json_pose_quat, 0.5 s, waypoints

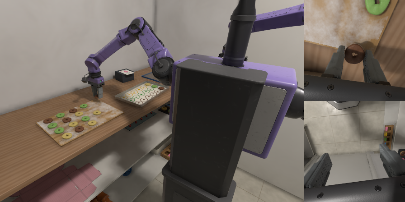R 354 56 267, 0 0 -100, 0 100 0, 94. L 84 734 54, 0 1 -100, -1 100 1, 38. Base. Camera -547 -98 534, 74 50 -46, 57 -82 2
{"right": {"position": [0.354, 0.056, 0.267], "rotation": [0.000, 0.000, 1.000, 0.000], "gripper": 0.094}, "left": {"position": [0.084, 0.734, 0.054], "rotation": [0.000, -0.003, 1.000, 0.005], "gripper": 0.038}, "base": [0.000, 0.000, 0.000]}

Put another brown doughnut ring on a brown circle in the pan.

{"right": {"position": [0.355, 0.056, 0.267]}, "left": {"position": [0.269, 0.630, 0.067], "rotation": [0.001, -0.003, 1.000, 0.000], "gripper": 0.037}}
